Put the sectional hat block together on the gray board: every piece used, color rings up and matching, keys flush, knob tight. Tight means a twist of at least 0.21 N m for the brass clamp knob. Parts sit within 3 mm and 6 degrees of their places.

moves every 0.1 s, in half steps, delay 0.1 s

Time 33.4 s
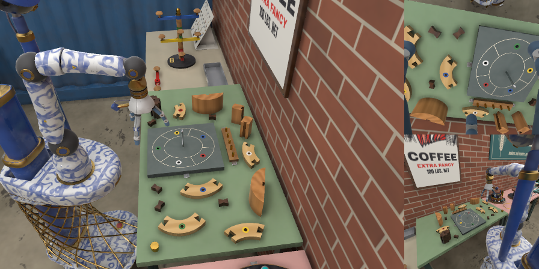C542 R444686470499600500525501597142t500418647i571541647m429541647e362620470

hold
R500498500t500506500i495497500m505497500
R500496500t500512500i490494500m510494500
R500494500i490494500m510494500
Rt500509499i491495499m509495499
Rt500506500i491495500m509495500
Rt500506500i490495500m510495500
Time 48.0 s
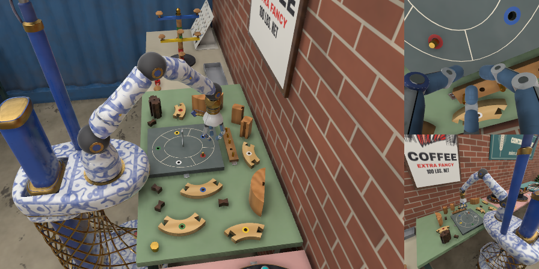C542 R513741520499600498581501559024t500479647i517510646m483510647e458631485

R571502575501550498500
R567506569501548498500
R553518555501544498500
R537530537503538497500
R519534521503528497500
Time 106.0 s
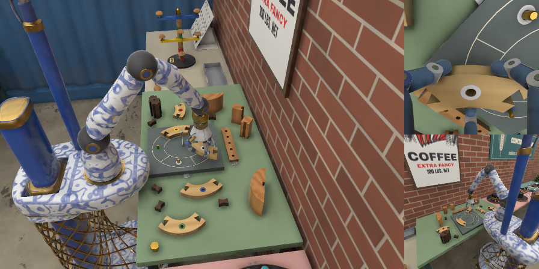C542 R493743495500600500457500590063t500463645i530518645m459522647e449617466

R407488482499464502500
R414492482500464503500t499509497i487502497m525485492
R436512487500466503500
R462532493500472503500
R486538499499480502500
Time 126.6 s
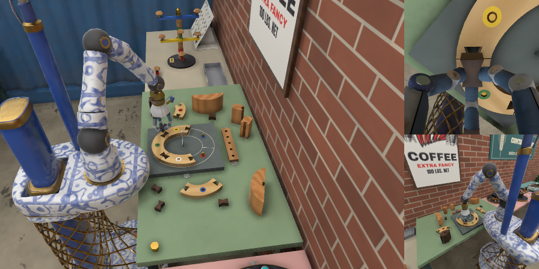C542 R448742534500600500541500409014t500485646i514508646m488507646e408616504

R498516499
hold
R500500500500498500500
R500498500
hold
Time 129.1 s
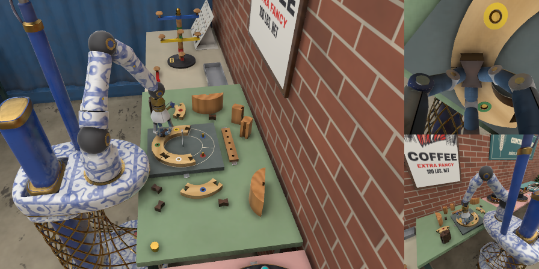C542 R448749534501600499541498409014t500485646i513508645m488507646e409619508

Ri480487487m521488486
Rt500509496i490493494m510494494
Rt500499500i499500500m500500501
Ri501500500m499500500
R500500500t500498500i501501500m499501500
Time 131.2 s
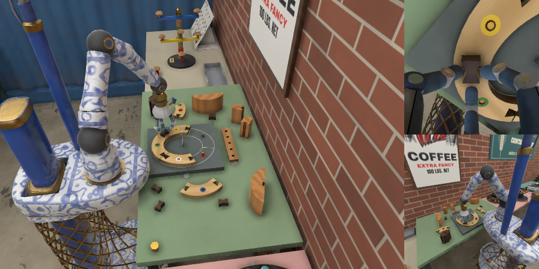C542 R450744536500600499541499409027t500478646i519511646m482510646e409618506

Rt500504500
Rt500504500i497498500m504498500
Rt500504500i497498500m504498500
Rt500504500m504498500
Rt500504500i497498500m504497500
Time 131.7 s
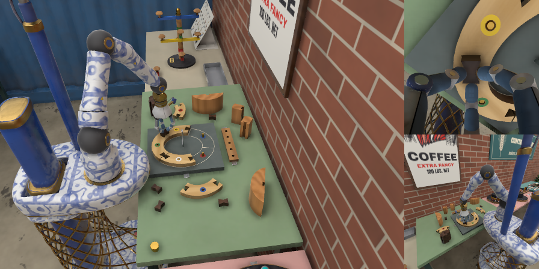C542 R450744536500600499541499409015t500485646i514508646m487507647e409618506

Rt500504500i497498500m504497500
Rt500504500i497498500m504497500
Rt500504500i497498500m504498500
Rt500504500i497498500m505498500
Rt500504500i497498500m504498500
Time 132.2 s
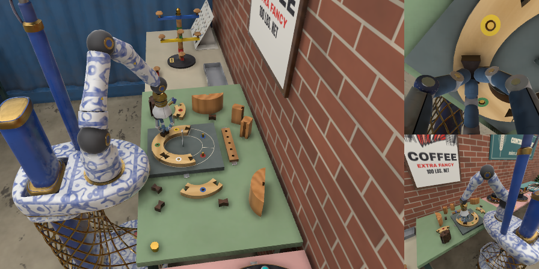C542 R450744536500600499541499409004t500490646i511506646m492504647e409618506

Rt500505500i496498500
Ri496498500
R500504500i496498500
R500512500i498499499m504497498
R500518500t500506497i495497497m508495496
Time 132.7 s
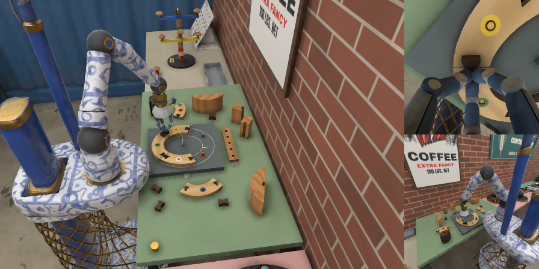C542 R450745536500600499541499409000t500493648i508505647m494505648e409618507

R500518500
R500522500t500508496i492496496m509494495
R500524500t500511494i488493492m513491491
R500526500t500512494i487492492m515490490
R500522500i487492492
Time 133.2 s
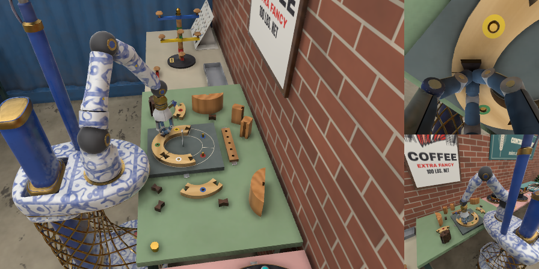C542 R450750536500600499541499409000t500494647i507504647m495504647e411621510

R500516500
hold
hold
R500492500
R500466500e478484485
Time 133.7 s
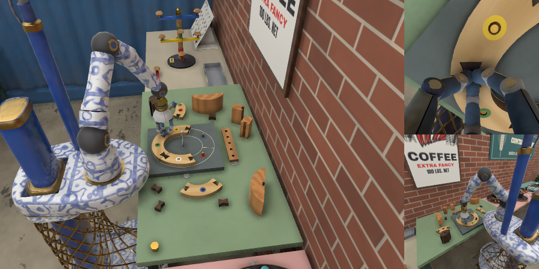C542 R450750536500600499541499409000t500494647i507504647m495504647e411621510

R500438500
R498424499
R498434499
R500452500
R500474500
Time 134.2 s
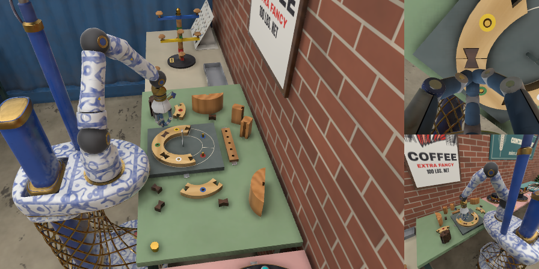C542 R450735536500600499541499409000t500495647i507504647m495505647e406614502

R500490500
Rt500505497i495497497m507494496
Rt500504498i496498498m505495497
Rm505496496 B499500500
Rt500504497m506496496 B493500501
B485499503
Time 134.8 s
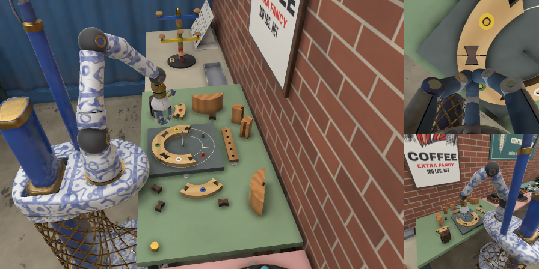C542 R450733536500600499541499409000t500494647i508504647m494505648e405613500

B484499504
B491500502
B498504500
B501509500
B500516500
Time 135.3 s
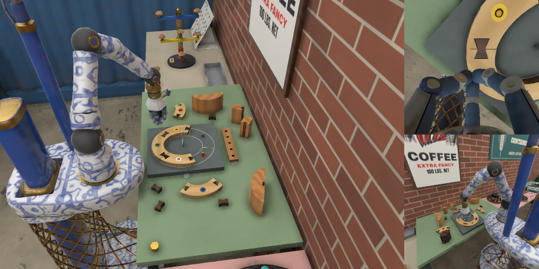C542 R444733537500600499541499409000t500493647i508504647m495505647e399613500

Rt500504498m505496497 B500522501
B500528500
Rm505497497 B500533500
B500538500
B500541501
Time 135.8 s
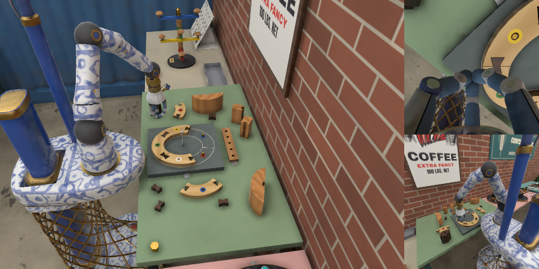C542 R442733551500600499541499409000t500493647i507504647m494505647e398613512

B500543501
B500545500
B500547500
B500547500
B500546501
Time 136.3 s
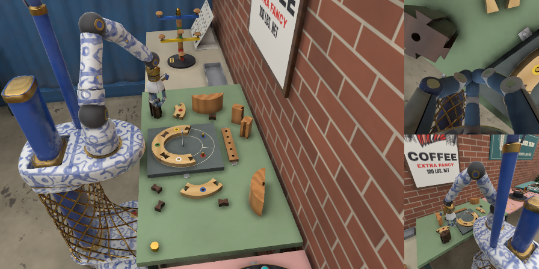C542 R439733577500600499542499409000t500493647i507504647m494505647e394613541

B500544501
B500542500
B500539500
B500534500
Rt500503498 B500529500
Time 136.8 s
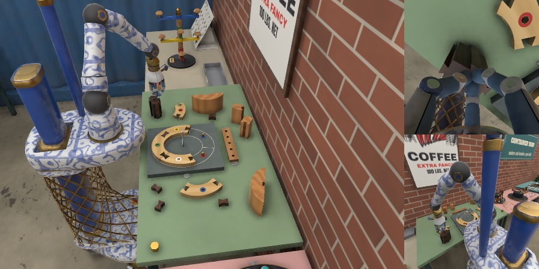C542 R436733599500600499542499409000t500493647i507504647m494505647e391613562

B500524500
B500518500
B500512500
B500506500
B504501500
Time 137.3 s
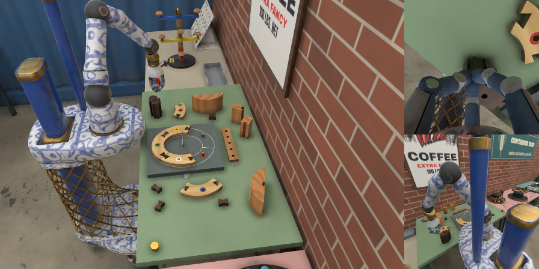C542 R435733607500600499542499409000t500493647i507504647m494505647e390613571

B511500500
B516500500
B514500500
hold
R497498497
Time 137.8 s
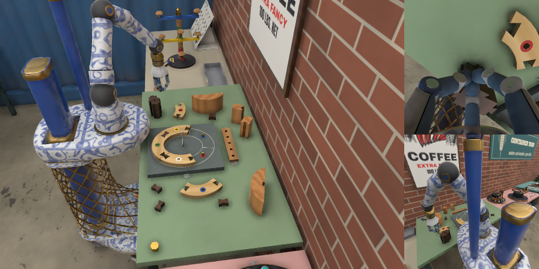C542 R441733608500600499542499409000t500493647i507504647m494505647e396613571

hold
hold
hold
hold
R504490498500486500500m505498497
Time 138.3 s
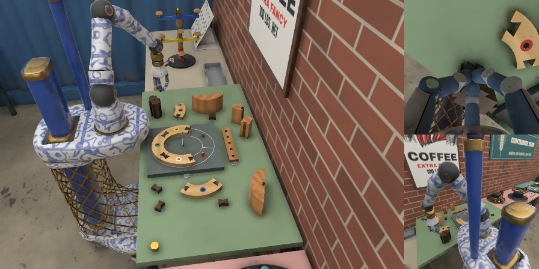C542 R441733608500600499542499409000t500493647i507504647m494505647e396613571

R512484494500472500500t500493501i504503500m495503500
R527494486500462500500t500472502i522514502m475515502
R540512479500456500500t500456500i535521500m461523500
R549522478500454500500t500464499i534520499m463521499
R551524474500452500500t500476497i523513498
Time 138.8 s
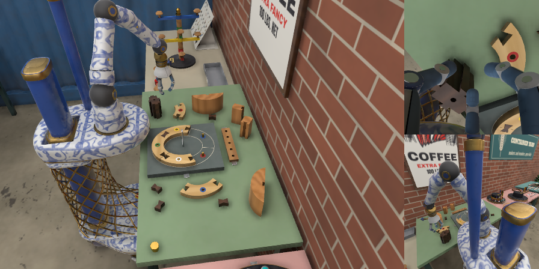C542 R449734604500600499570499429069t500455648i535521648m464523649e403613570

R550524473500452500500t500491499m490505498
R551526474500452500500
R551526474500452500500t500499500
R548526475500452500500
R543530478501452498500m500499500
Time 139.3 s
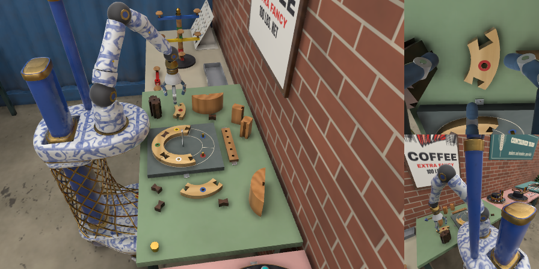C542 R461740598499600499593500462091t500446647i545527646m454528647e413616570

R536534480501452498500t500501500
R527538486500454500500
R518540491500458500500
R509536495500466500500
R504526498500476500500
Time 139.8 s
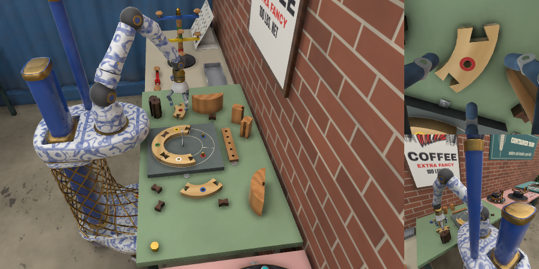C542 R468751594499600499600501506091t500447647i546527646m454527647e426622571

R501514498500488500500
hold
hold
hold
R500518500501500498500
R500536500
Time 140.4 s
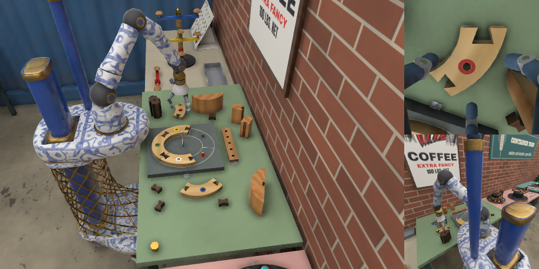C542 R468753594500600499599501511091t500447647i546527646m454527647e428624572

R498542499
R500534500
R500520500
R500506500
hold
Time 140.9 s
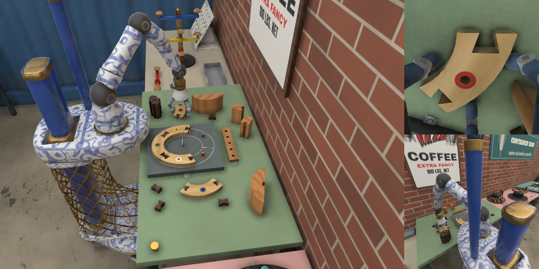C542 R468761594500600499599500511091t500447647i546527646m454527647e432628574

Rt500503500i498498500m502499500
Rt500508500i493495500m507496500
Rt500512500i490494500m510494500
Rt500512500i490494500m510494500
Rt500507500i494497500m510494500
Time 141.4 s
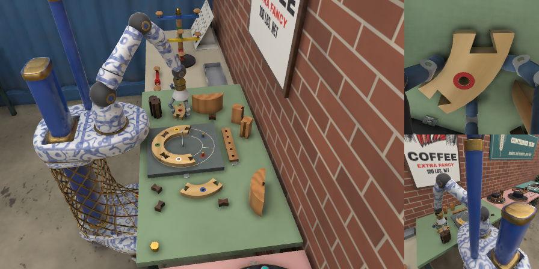C542 R468761594500600499599500511075t500455647i540523647m460523647e432628574

Rt500504499i493496499m506496499
Rt500511497i485490496m513492496
Rt500518495i478485493m519488493
R500498500i481486493m517489494
R500492500t500523494i482483493m515488495
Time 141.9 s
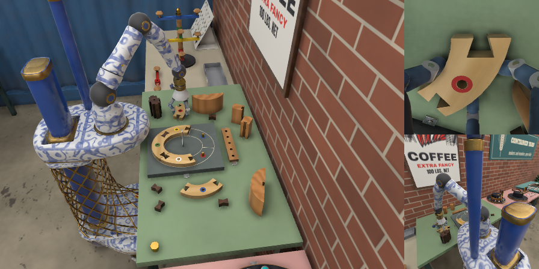C542 R468761594500600499599500511061t500456646i529522645m472521645e432628574

R500484500t500522495i488483495m510486496
R498466499500502500500i490483496
R498446499500508500500i490482495m509484496
R500426500500512500500
R504414495500514500500i490482495m507484496
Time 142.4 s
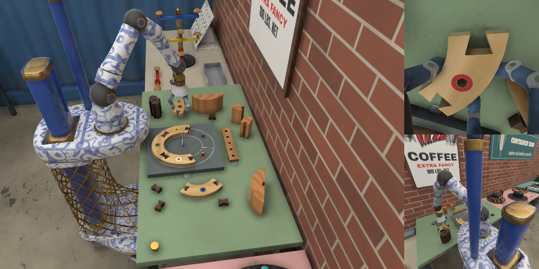C542 R468752594500600499600500507060t500456647i529520645m473520645e428624572

R514414476500518500500
R526428452499520502500t500523494i491482495m506484496
R541460430499520502500
R549488416500518500500i493482495m505484496
R551506410500516500500
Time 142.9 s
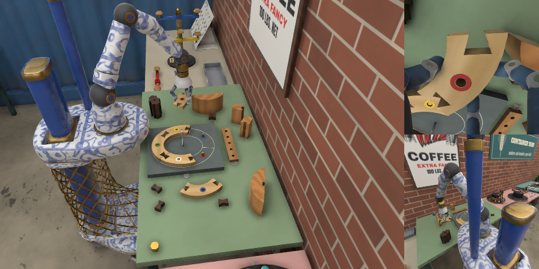C542 R475735582500600500600500491060t500455647i529519645m472519645e422614561

R551510408499516502500i494482496m504485497e535508482
R549510406499516502500
R547510407498516499500
R542508403498518499500i494482496m503484497
R536506404500518500500
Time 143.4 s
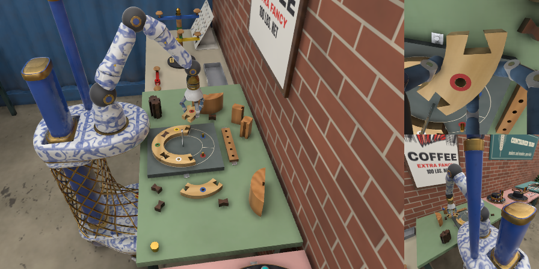C542 R489738555499600500597501474060t500454647i529519645m472518645e433616553

R532504403500516500500
R527504399498516499500
R521502397498516499500
R517502399500516500500
R516500397500516500500
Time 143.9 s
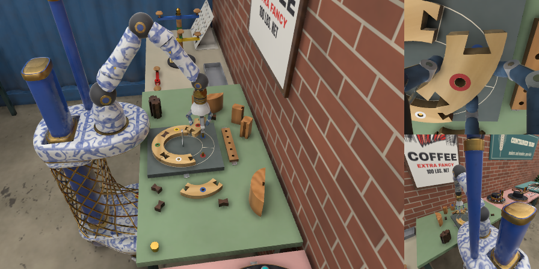C542 R495739531499600500592501461060t500454647i529519645m471517645e439617544

R514500396498516499500
R512500399498516499500
R510504408500516500500
R508520432500514500500
R504538463498512499500
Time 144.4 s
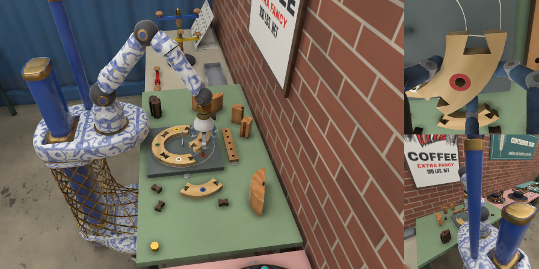C542 R498741504499600501585501447060t500454647i529519645m471517645e447621531

R503538484498508499500
R500530497e517518504
R498516499
hold
hold
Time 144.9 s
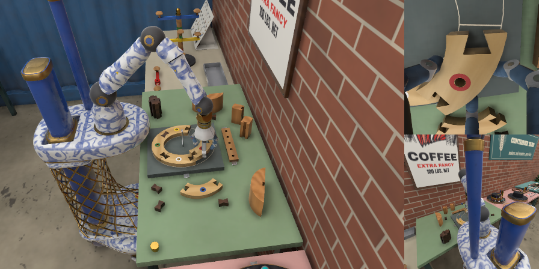C542 R499748502500600500583500444060t500454647i529519645m471517645e451625530

hold
R502500501500502500500
R505502504499506502500
R507504503500512503500
R507504503500512503500
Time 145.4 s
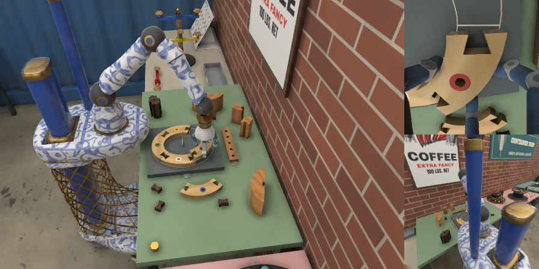C542 R499748502499600500581501441060t500454647i529519645m471517645e452626531

R504504501502506501500
R502506501
R500508500
R500508500
R497508500
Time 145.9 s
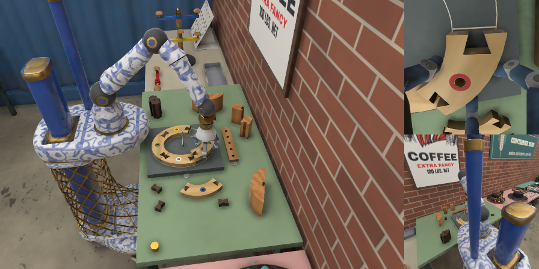C542 R500750503498600501578502438060t500454647i529519645m471517645e454628531

R497510500
R498510499
R500510500
R500510500
R500512500
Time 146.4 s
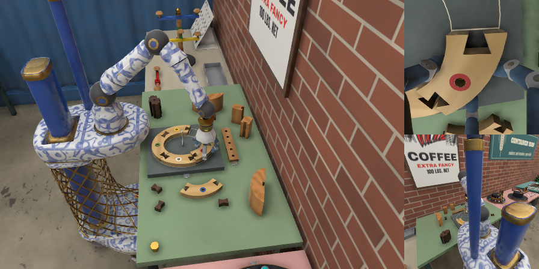C542 R500753503498600501579502438060t500454647i529519645m471517645e455629531

R500512500
R500508500t500514497i497491498m503494498
R500504500t500501500i500499500m500499500
Rt500499500i501500500m499500500
Rt500499500i502501500m498500500
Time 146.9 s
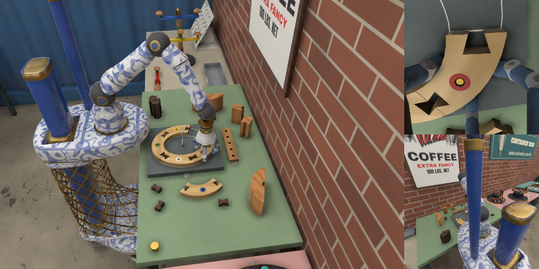C542 R500755503498600501579502438063t500452647i529519646m471518645e456630530

Rt500499500m497501500
Rt500498500i503501500m497501500
Rt500495500i510504501m490505501
Ri511504501m490505501
Rt500498500
Rt500502500
